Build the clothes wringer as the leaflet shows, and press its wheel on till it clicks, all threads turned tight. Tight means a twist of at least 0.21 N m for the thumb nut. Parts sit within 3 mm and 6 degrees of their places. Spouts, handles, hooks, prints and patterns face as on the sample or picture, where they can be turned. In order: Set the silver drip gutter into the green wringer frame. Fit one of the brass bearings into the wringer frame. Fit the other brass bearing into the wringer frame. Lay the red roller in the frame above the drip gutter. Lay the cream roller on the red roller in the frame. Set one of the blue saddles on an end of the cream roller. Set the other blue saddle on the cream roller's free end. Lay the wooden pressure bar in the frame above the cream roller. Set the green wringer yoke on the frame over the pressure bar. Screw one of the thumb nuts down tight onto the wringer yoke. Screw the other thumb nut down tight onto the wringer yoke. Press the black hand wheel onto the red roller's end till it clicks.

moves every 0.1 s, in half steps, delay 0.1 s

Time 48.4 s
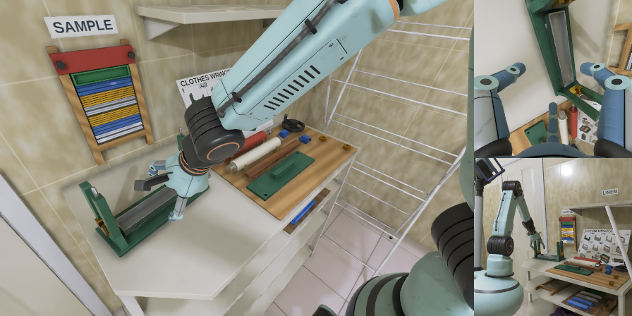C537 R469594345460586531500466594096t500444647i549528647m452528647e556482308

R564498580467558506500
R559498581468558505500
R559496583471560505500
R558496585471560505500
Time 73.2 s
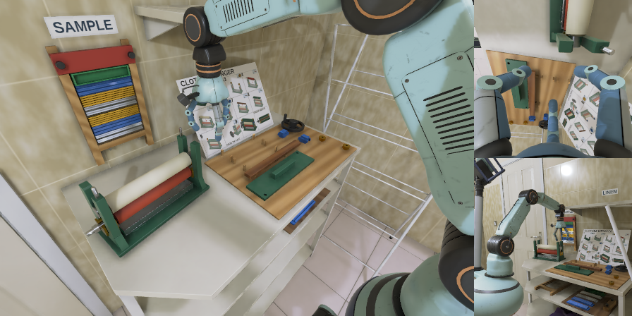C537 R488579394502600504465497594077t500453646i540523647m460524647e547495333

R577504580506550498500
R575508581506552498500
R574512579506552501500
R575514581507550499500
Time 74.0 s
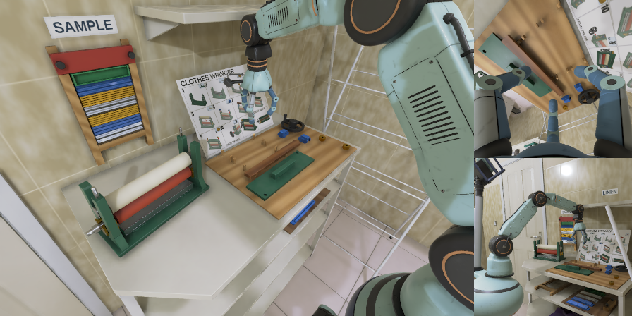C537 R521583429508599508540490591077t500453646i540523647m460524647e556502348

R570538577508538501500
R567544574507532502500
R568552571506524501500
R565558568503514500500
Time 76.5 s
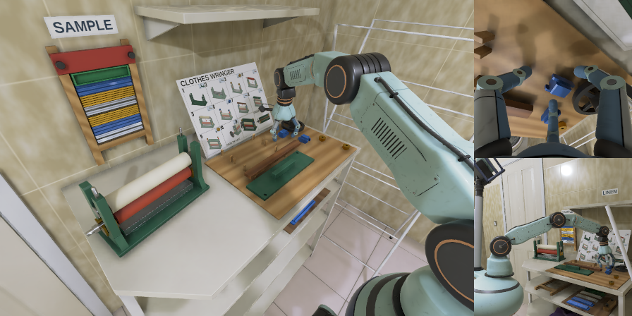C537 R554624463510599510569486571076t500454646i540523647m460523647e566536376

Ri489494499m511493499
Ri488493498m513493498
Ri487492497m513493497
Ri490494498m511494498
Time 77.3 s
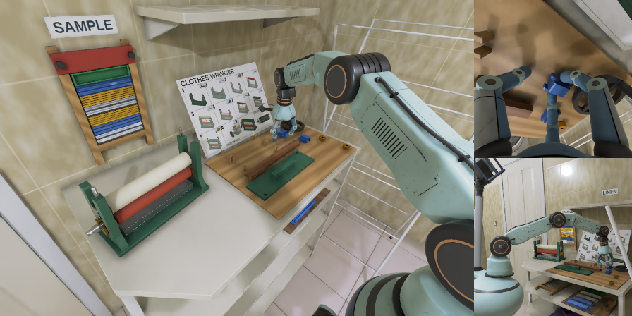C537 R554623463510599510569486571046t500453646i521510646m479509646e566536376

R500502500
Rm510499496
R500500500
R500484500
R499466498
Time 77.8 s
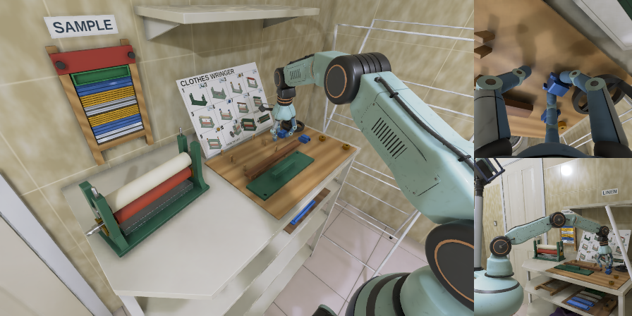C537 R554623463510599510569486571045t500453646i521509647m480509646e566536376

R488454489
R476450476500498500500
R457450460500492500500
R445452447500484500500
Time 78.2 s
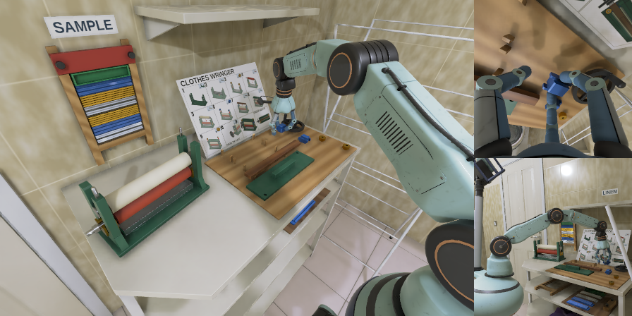C537 R550613460509599511568486572045t500453646i521509647m480509646e565529373

R433456436497474500500
R429460434496464501500
R428464432496456501500
R428464432496452501500
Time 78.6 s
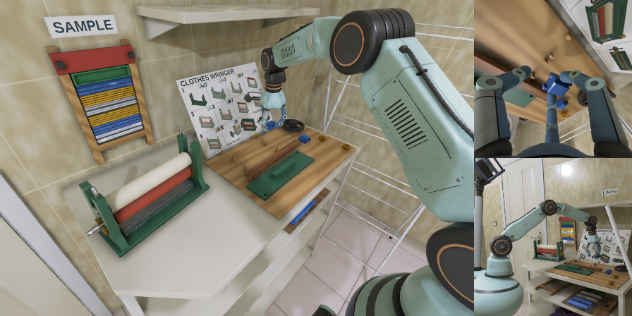C537 R535604447507599511550487586045t500453646i521509647m480509646e560516363

R431464433496446501500
R429462431496442501500
R429462434497440503500
R429464434497438503500
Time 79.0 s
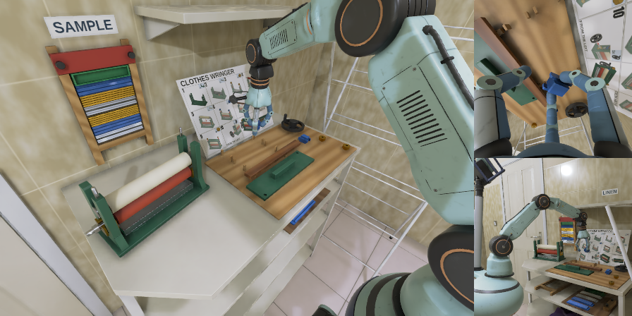C537 R519596432502599511511489599045t500453646i521509647m480509646e556506353

R428464432500438503500
R429464434500438503500
R429464434501440502500
R426468434501442502500
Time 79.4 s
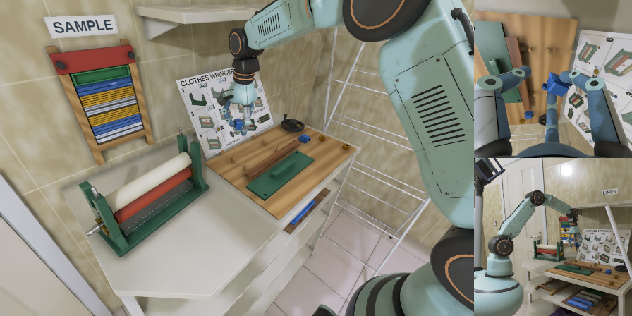C537 R503588417496599510464489593045t500453646i521509647m480509646e553499343

R425470432501448502500
R426470434501454502500
R428472432503458503500
R428476432503464503500
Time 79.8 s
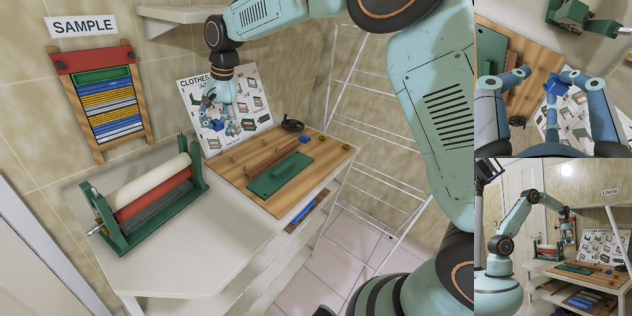C537 R487581403491599510432487573045t500453646i521509647m480509646e550495336

R432482437501476502500
R439488446500486500500
R454496462500492500500
R473504476
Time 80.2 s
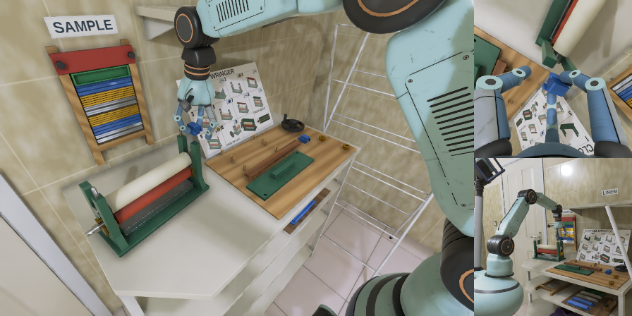C537 R472578390489599509421486560045t500453646i521509647m480509646e545495330

R488506489
hold
hold
R500500500
hold
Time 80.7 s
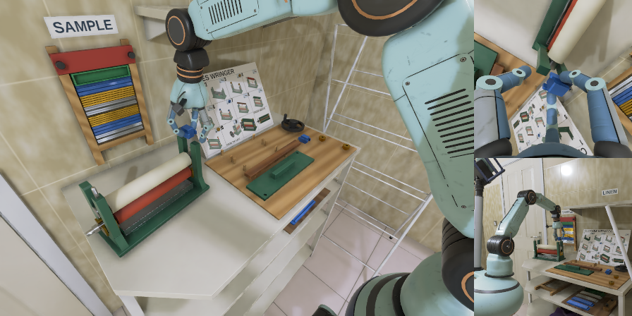C537 R470579388489599509421486560045t500453646i521509647m480509646e544496329

R500504500501500502500
R500508500503500503500
R500510500
R500510500
R498512501
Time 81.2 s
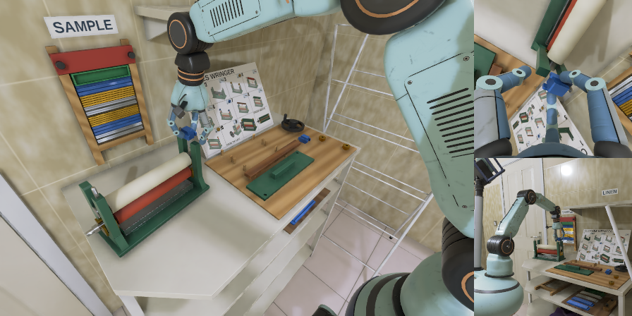C537 R470580388487599510421484559045t500453646i521509647m480509646e544495329

R500512500
R500510500
R500510500
R500512500
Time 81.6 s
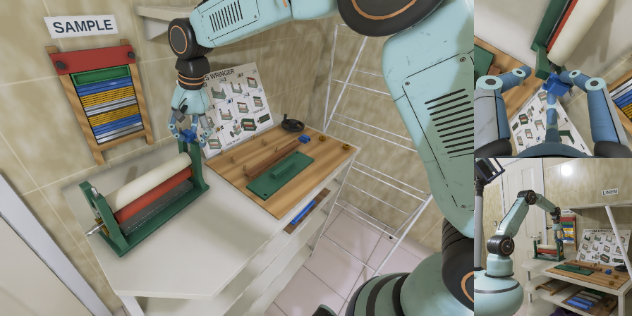C537 R470582388487599510421484559045t500453646i521509647m480509646e543496330

R500512500
R500510500
R500510500
R500510500
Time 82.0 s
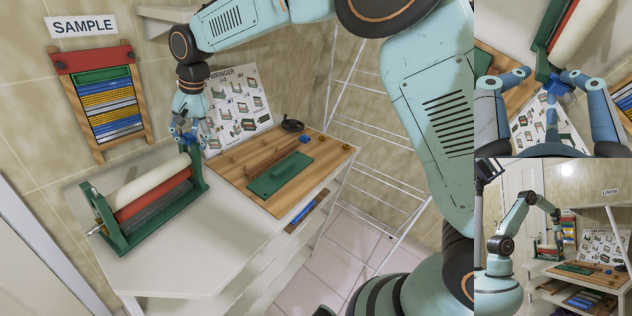C537 R470585388487599510421484559045t500453646i521509647m480509646e543496330

R500510500
R500510500
R500510500
R500510500
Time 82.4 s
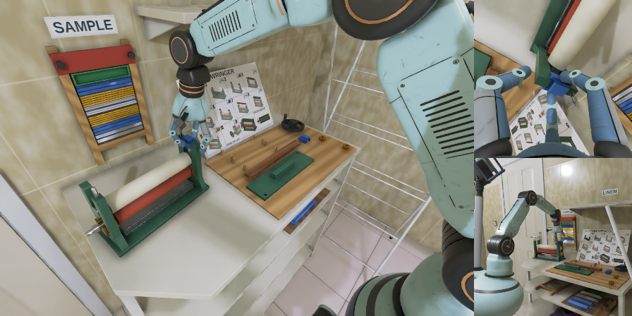C537 R470587388487599510421484559045t500453646i521509647m480509646e542497330

R500510500
R500510500
R500510500
R500512500
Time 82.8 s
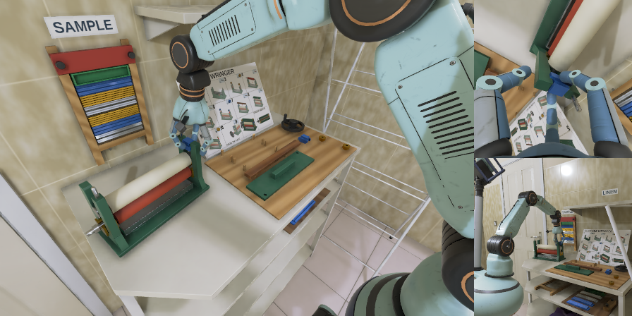C537 R470590388487599510421484559045t500453646i521509647m480509646e542497331

R500512500
R500510500
R500508500
R500506500
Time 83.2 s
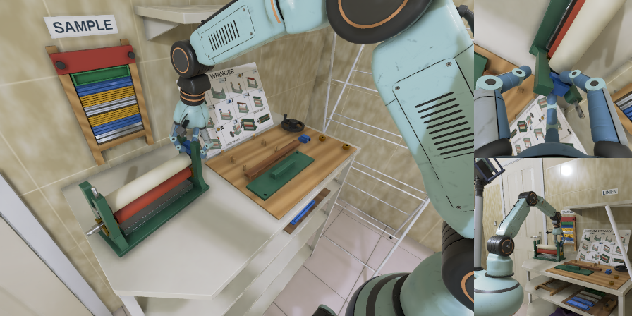C537 R470592388487599510421484559045t500453646i521509647m480509646e541498331

hold
hold
hold
Ri493499498m507499498
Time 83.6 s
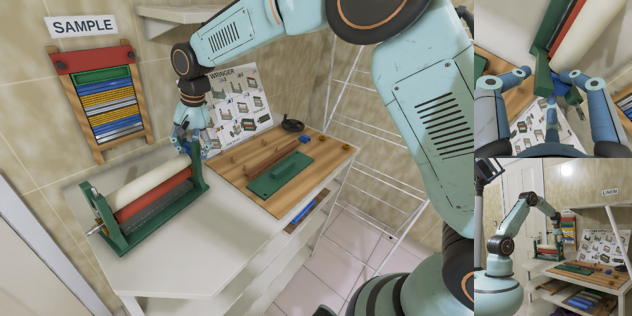C537 R470593388487599510421484559045t500453646i521509647m480509646e541498331

Ri498500500m502500500
Rt500498500i501501500m499501500
Rt500496500i503502500m497502500
Rt500493500i508505500m493505500
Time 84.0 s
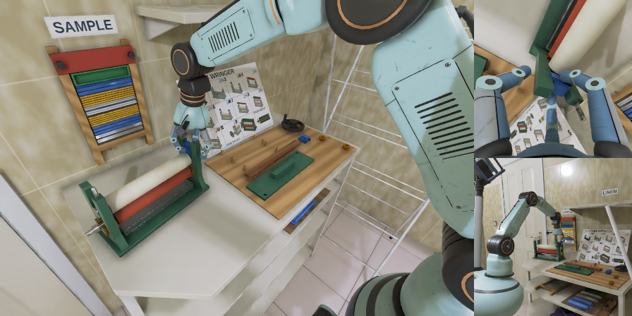C537 R470593388487599510421484559048t500452646i522510647m478509646e541498331

Rt500492500i521514499m478515499
Rt500497500i517512500m483513500
Rt500503500
Rt500507500i503503500m497503500
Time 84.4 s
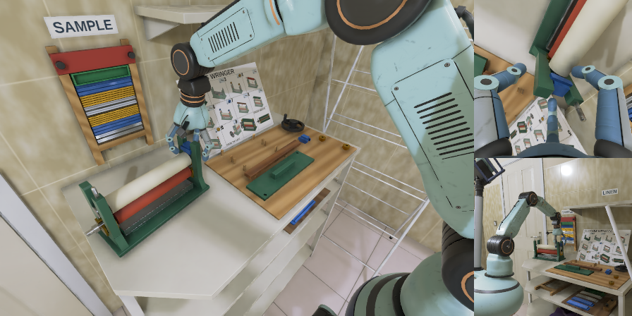C537 R470593388487599510421484559080t500445646i539521647m461522646e541498331

Rt500507500
R500494500
R500478500
R505464503
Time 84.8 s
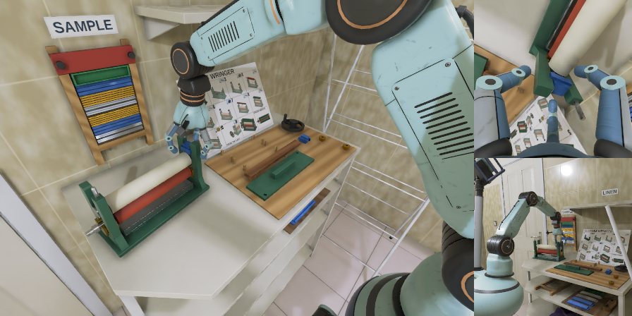C537 R470592388487599510421484559077t500453646i540523647m459523646e541498331

R518458509
R535460521
R559472535500502500500
R576486547500504500500
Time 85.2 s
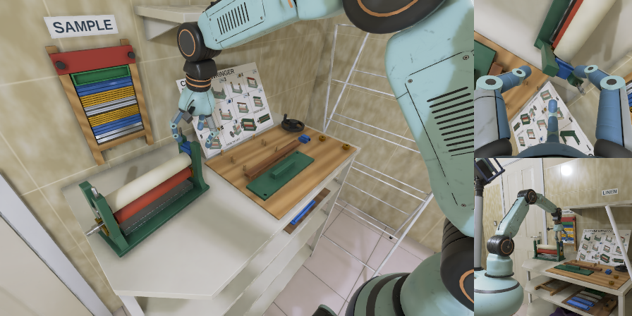C537 R475583391487599510421484560077t500453646i540523647m459523646e545495330

R587500554500504500500
R588508555499504498500
R589516554499506498500
R589520554499506498500
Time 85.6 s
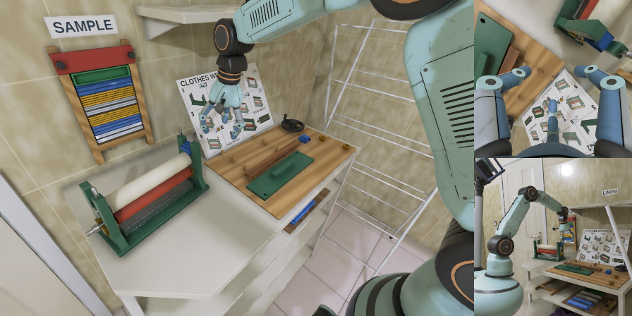C537 R494583402488599510423484562077t500453646i540523647m459523646e553492332

R588522555500508500500
R587526554502508499500
R587528554500508497500
R585532552499510498500
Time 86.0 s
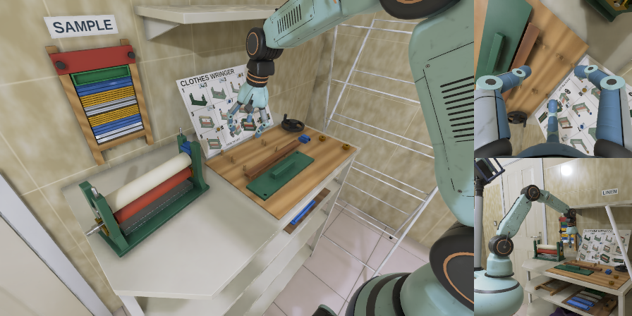C537 R513589414488599511427484566077t500453646i540523647m459523646e559492337

R585534552499510498500
R587532554500508497500
R584530553
R587530554
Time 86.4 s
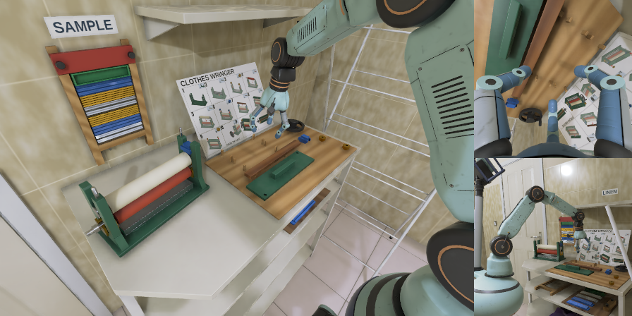C537 R532596425490599510431486571077t500453646i540523647m459523646e564494344

R587528554
R588524555
R587522554
R589524554
